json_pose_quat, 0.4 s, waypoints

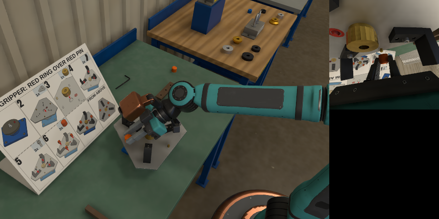R 505 432 104, 21 76 -61, -96 27 0, 23. Base. Camera 4 715 832, 54 -45 -72, -57 -82 8
{"arm": {"position": [0.505, 0.432, 0.104], "rotation": [0.349, -0.543, 0.716, 0.266], "gripper": 0.023}, "base": [0.000, 0.000, 0.000]}

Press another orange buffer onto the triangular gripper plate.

{"arm": {"position": [0.505, 0.431, 0.094], "rotation": [0.349, -0.544, 0.716, 0.263], "gripper": 0.000}}
